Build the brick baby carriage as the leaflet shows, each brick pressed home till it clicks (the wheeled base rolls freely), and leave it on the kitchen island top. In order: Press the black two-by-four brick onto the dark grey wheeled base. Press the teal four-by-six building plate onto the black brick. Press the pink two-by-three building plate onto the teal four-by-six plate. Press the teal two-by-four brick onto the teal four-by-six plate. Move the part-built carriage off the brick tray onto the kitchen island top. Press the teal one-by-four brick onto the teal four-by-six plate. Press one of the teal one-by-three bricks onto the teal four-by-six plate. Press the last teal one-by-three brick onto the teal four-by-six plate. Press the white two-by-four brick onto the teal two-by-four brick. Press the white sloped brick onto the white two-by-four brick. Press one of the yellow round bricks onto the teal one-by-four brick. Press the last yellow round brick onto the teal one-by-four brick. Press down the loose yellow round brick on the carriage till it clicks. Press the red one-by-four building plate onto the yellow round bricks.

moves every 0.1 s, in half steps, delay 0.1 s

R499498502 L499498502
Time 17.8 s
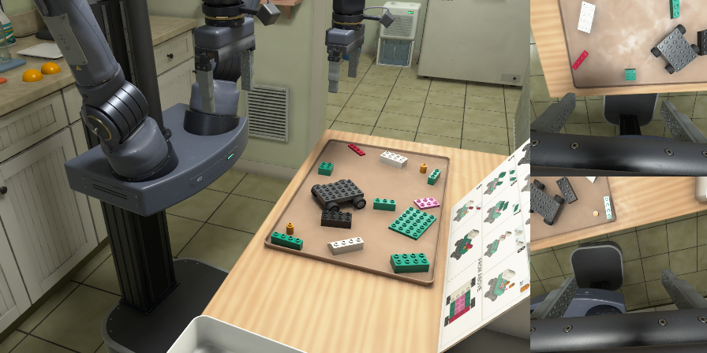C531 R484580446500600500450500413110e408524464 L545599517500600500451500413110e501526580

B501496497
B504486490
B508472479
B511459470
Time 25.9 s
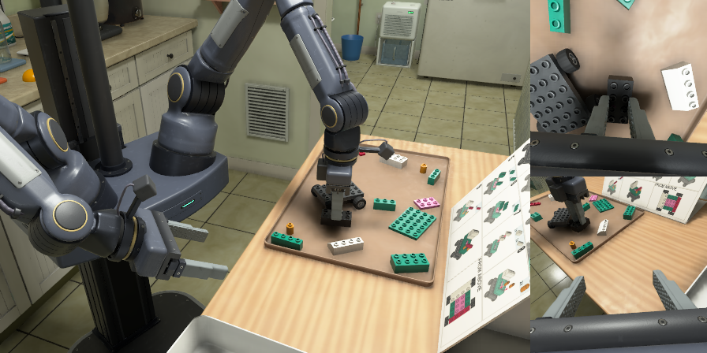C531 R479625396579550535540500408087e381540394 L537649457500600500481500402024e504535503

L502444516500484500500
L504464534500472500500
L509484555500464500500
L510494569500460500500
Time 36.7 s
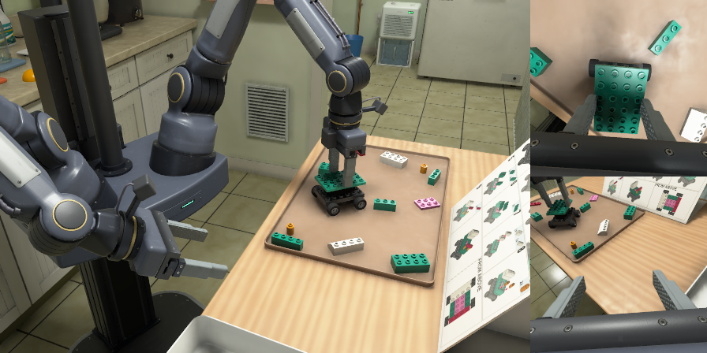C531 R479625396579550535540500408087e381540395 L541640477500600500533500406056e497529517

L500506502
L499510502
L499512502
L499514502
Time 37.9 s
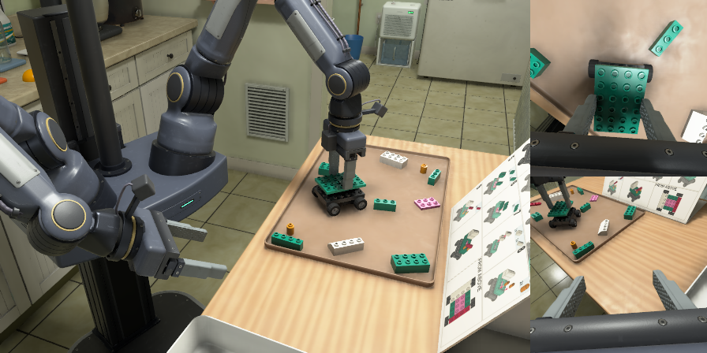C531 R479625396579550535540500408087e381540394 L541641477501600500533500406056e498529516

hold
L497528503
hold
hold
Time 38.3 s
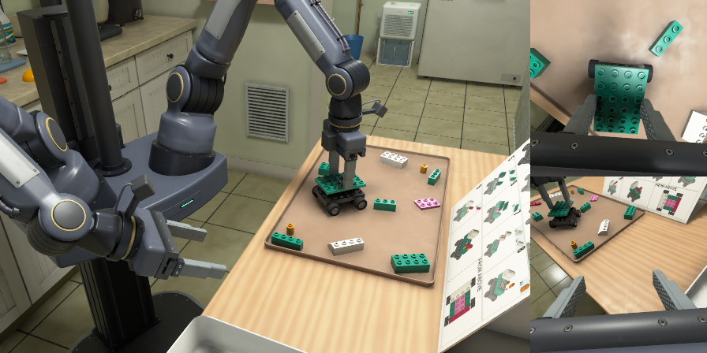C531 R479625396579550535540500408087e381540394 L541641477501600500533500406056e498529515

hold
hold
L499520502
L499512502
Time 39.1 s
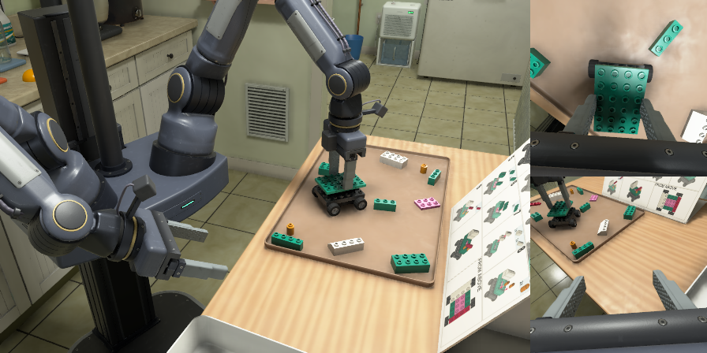C531 R479625396579550535540500408087e381540394 L541641477500600500533500406056e498529516

hold
L499500502
hold
L500496502
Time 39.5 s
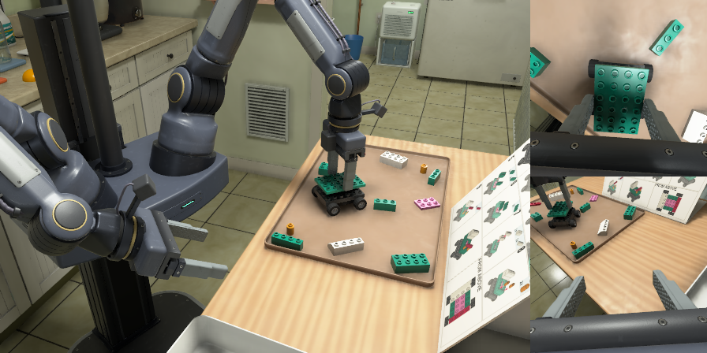C531 R479625396579550535540500408087e381540395 L541641477500600500533500406063e498529516

L500488502
L504478501
L520470499
L540470497500502502466
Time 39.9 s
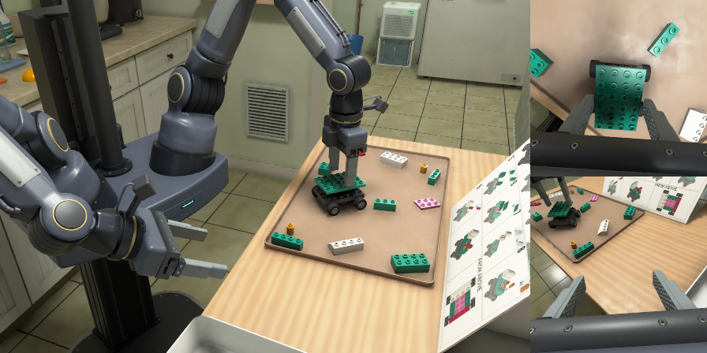C531 R479625396579550535540500408087e381539395 L542638477500600500533500406063e497529517

L568480494500504502500
L591492493500506500500
L603500494500506500500
L605502493500506500500
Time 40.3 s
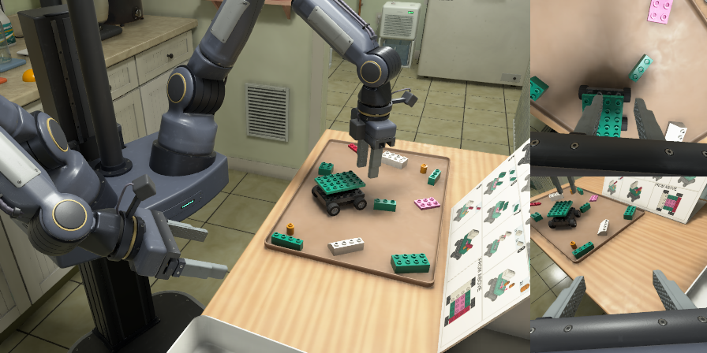C531 R479625396579550535540500408087e381540395 L557634475500600500530500405033e502532514

L609504493500508498500
L607510493500508498500
L593530494
L577552496500504498500
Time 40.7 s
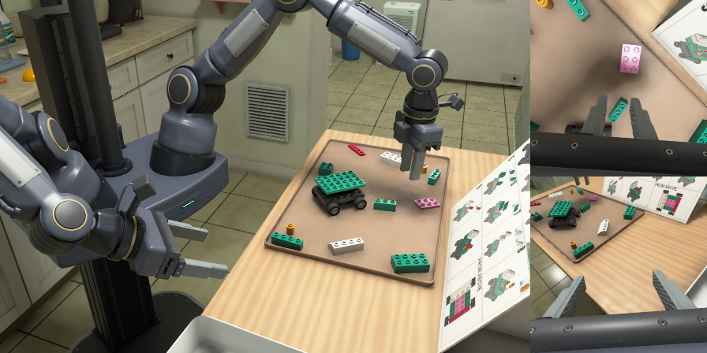C531 R479625396579550535540500408087e381539395 L580636474499600500525501403029e515543507

L550560496
L524550498
L508532500
L502516501
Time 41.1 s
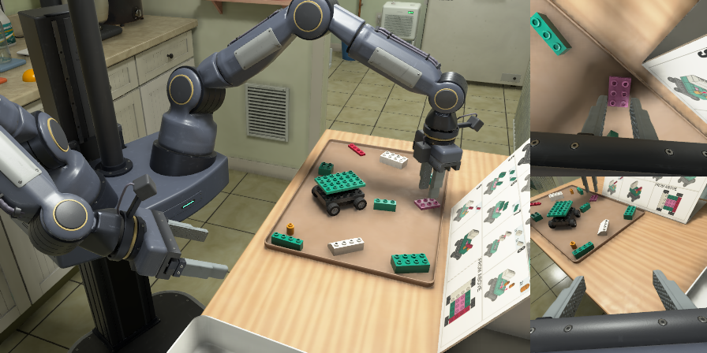C531 R479625396579550535540500408087e381539395 L590648473500600500524501403029e525556502

hold
hold
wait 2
L498500500
hold
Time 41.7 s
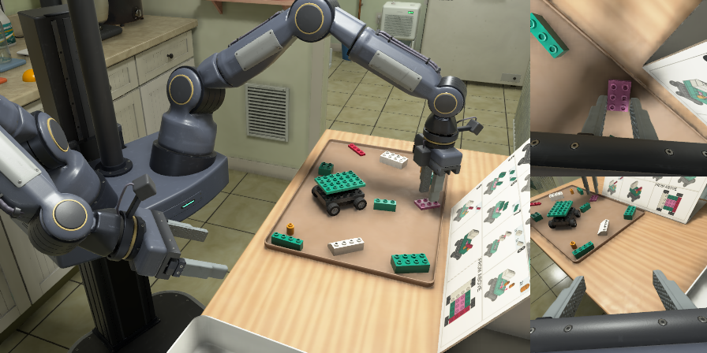C531 R479625396579550535540500408087e381539395 L590649473500600500524500403029e525557502

L498500499
hold
hold
hold
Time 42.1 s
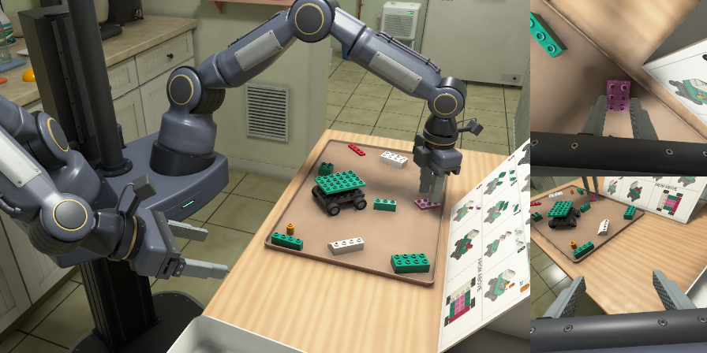C531 R479625396579550535540500408087e381539395 L590649473500600500524500403029e525557502

L499506502
L499512504
L499516502
L498516500
L498512500
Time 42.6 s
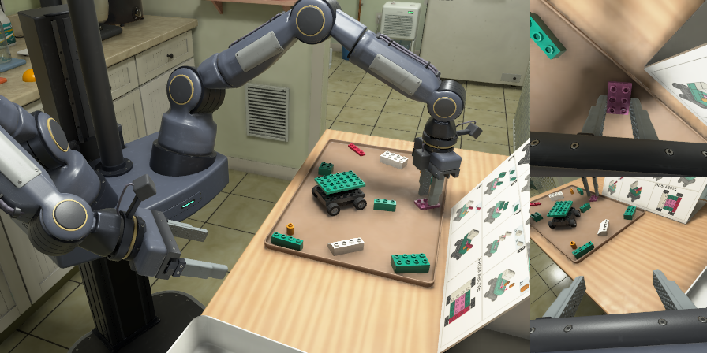C531 R479625396579550535540500408087e381539395 L590652473500600500524500403029e526558502

L499508502
hold
hold
L498500500500498500471
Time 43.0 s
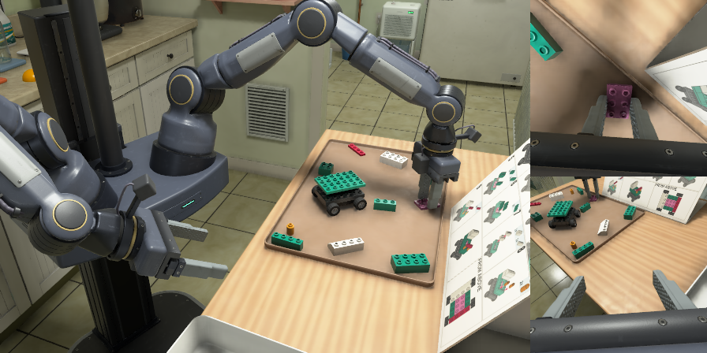C531 R479625396579550535540500408087e381539395 L590654473500600500524500403029e526559502

hold
hold
hold
hold
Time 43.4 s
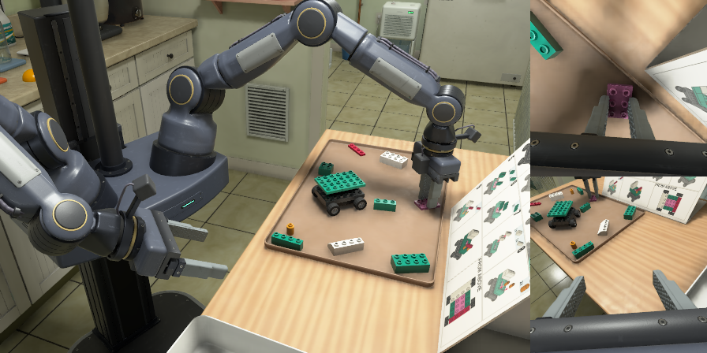C531 R479625396579550535540500408087e381539395 L590654473500600500525500403024e526559501

hold
L499498502
L494494501
L488486503
L474466504
L456446506
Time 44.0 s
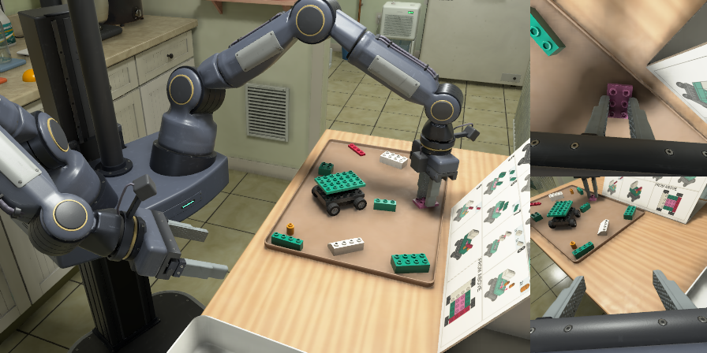C531 R479625396579550535540500408087e381540395 L589652473500600500525500403024e526558502

L436432507500498500500
L420428509500496502500
L410442511500496502500
L408460512500496502500
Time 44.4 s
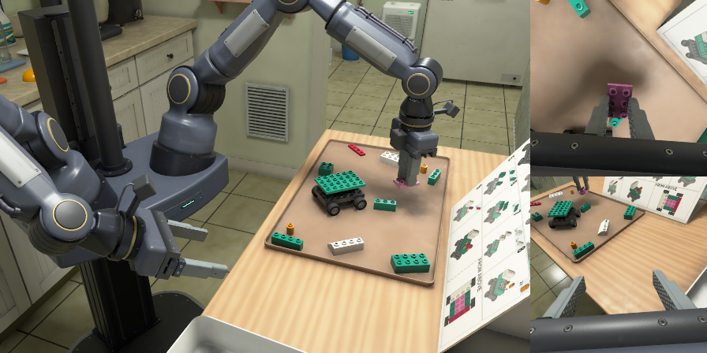C531 R479625396579550535540500408087e381539395 L575638474500600500527500404024e515544507

L410478511500494500500
L410490509
L414496508500496502500
L420498509500496502500
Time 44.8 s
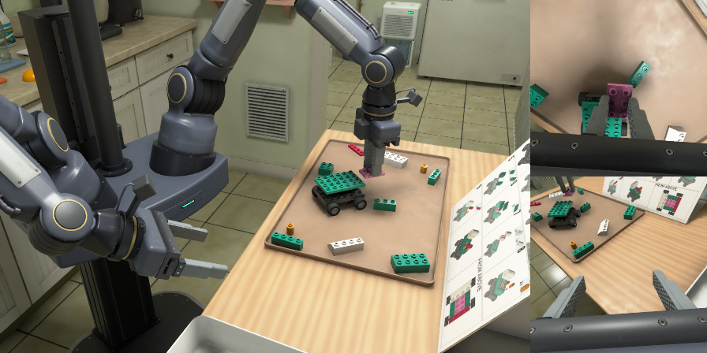C531 R479625396579550535540500408087e381540395 L555635476500600500530500404024e503533513

L436500509
L450500508
L472502505
L488506503
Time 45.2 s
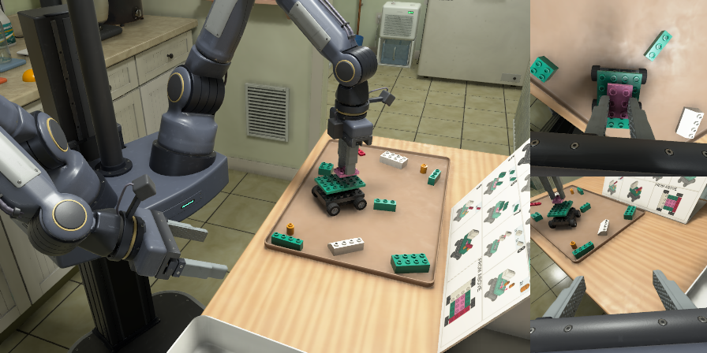C531 R479625396579550535540500408087e381540395 L543635478500600500531500405024e496528518

L496508501
L498508500
L498506500
L499504502
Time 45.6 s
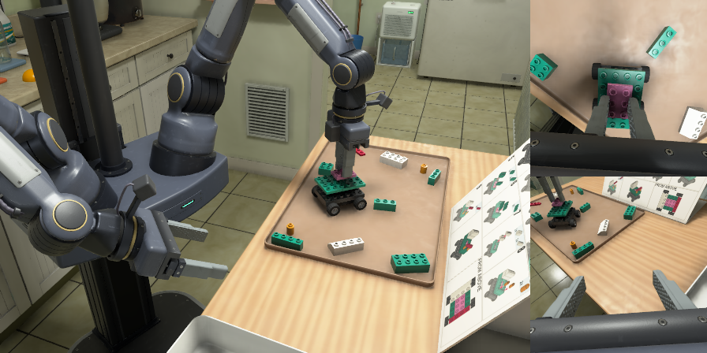C531 R479625396579550535540500408087e381540395 L542636478500600500531500405024e496528518

hold
hold
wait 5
L500500498500496500500
L500502498500494500500
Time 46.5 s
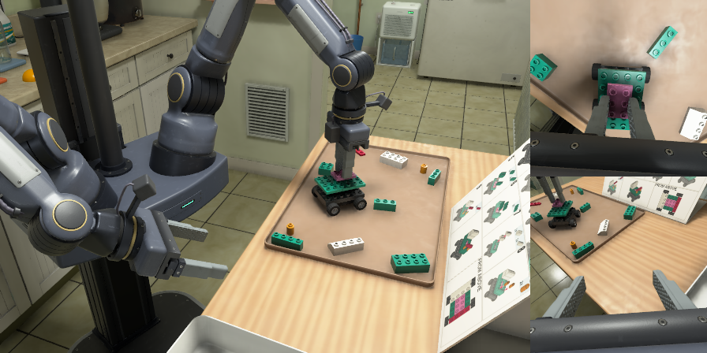C531 R479625396579550535540500408087e381540395 L542637478500600500531500405024e497528517

L498504499
L498506500
L498506500
L499506502
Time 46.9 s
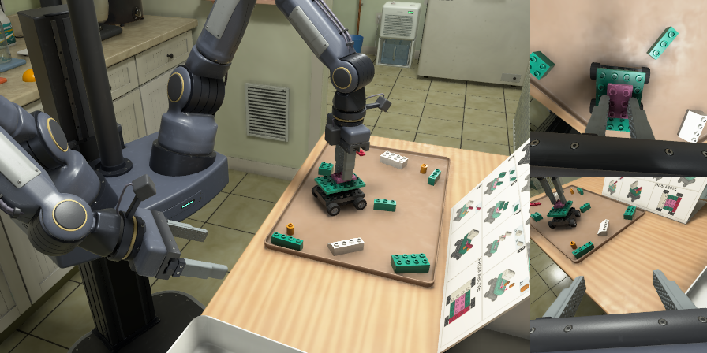C531 R479625396579550535540500408087e381540395 L542638477500600500534500406024e497529517

L499506502
L499510502
L499512502
L499516502500500500500
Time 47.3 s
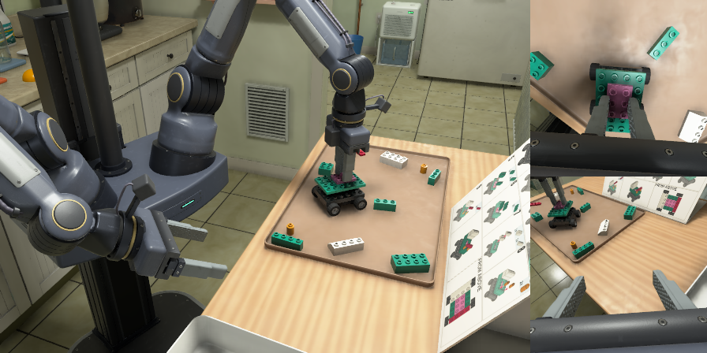C531 R479625396579550535540500408087e381540394 L542639477500600500534500406024e497529516

L499518502
L499518502
L499520502
L499522502
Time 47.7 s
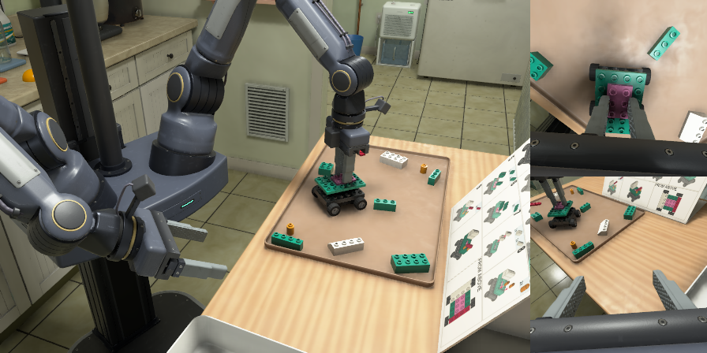C531 R479625396579550535540500408087e381540394 L542639477500600500534500406024e498529516

hold
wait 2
L499516502
L499510502
L499504502
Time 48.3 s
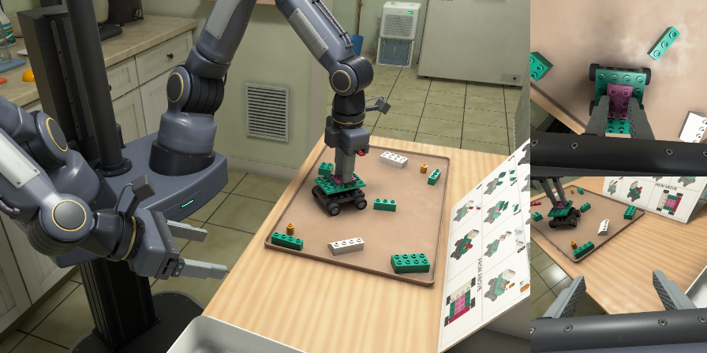C531 R479625396579550535540500408087e381540394 L542639477500600500534500406024e498529516

L499500502500500500510
L499498502500500500507
hold
hold
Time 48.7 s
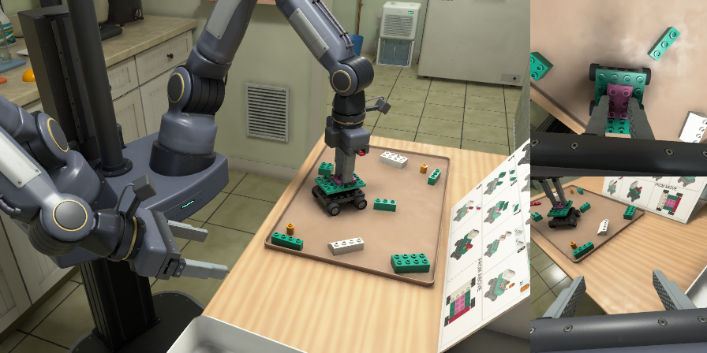C531 R479625396579550535540500408087e381540395 L542639477500600500534500406024e498529516

hold
hold
L498498500
L498490500
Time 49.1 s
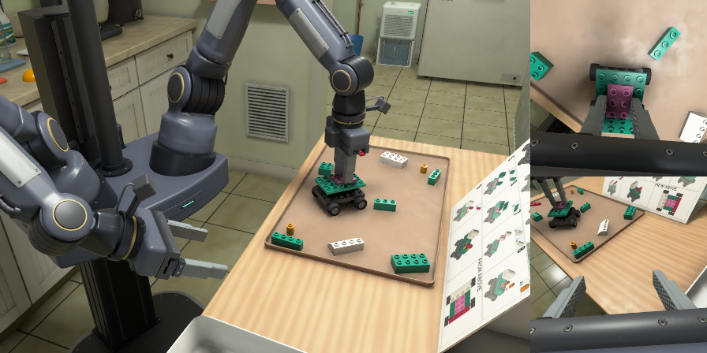C531 R479625396579550535540500408087e381540395 L542639477500600500534500406031e497529516

L500480498
L505470486
L510468473500502500500
L521478450500506500500
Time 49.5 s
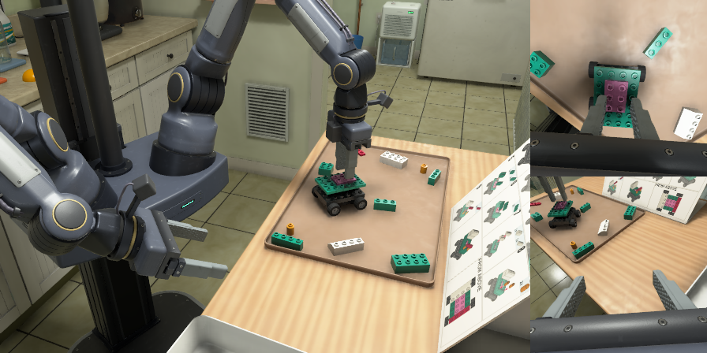C531 R479625396579550535540500408087e381540395 L543635475500600500534500406031e496528517

L529490431500510500500
L534498418500512500500
L535500414500514500500
L537500413500518500500
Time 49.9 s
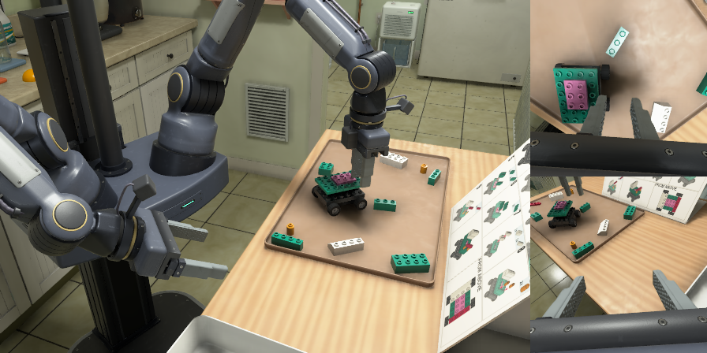C531 R479625396579550535540500408087e381540395 L550633460500600501526501404031e501532508

L536500411498520500500
L536498411498518499500
L537500413500518498500
L537508413500516498500
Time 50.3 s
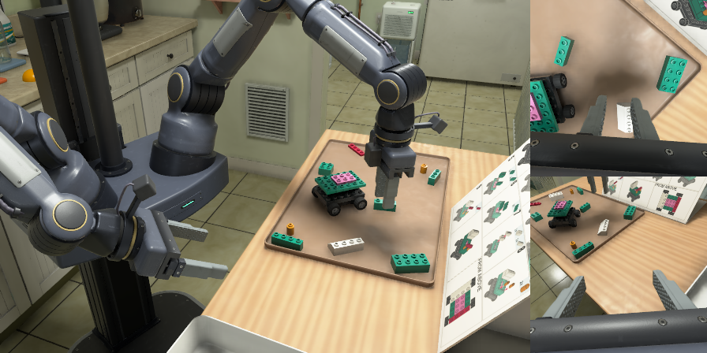C531 R479625396579550535540500408087e381539395 L558633441500600500513500401031e507541494

L536518417500512500500
L530536429498508500500
L524550445498506499500
L513550470498504499500
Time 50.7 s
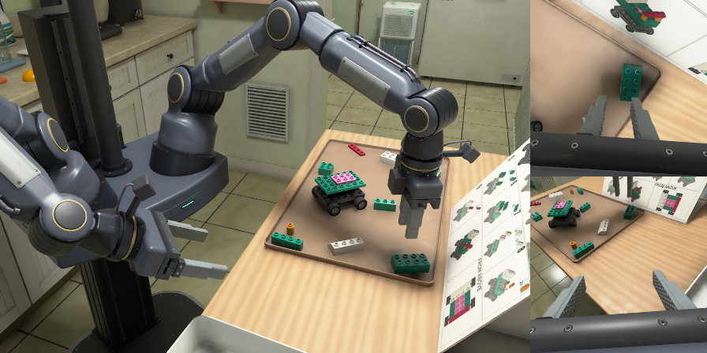C531 R479625396579550535540500408087e381539395 L565639424499600501505501400031e513556480

L505542486
L501526498
L500514500
hold
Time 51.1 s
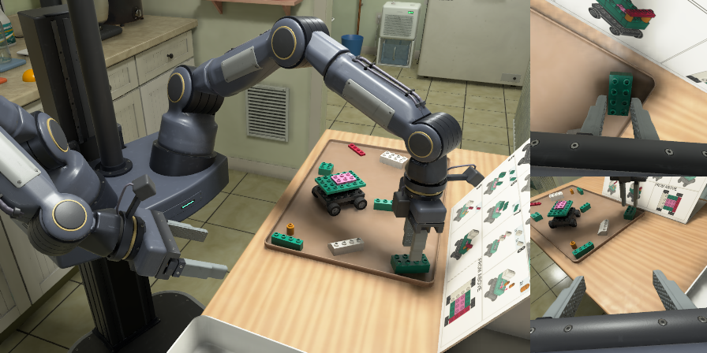C531 R479625396579550535540500408087e381539395 L566646421500600500503500400031e516563476

hold
hold
L500504502502498500500
L500510502
L500514500
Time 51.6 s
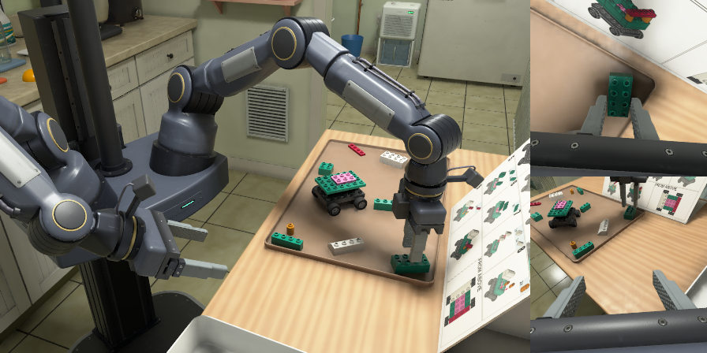C531 R479625396579550535540500408087e381539395 L567647421500600500504500400031e516564476

L500514502
L499510502
L499506502
hold
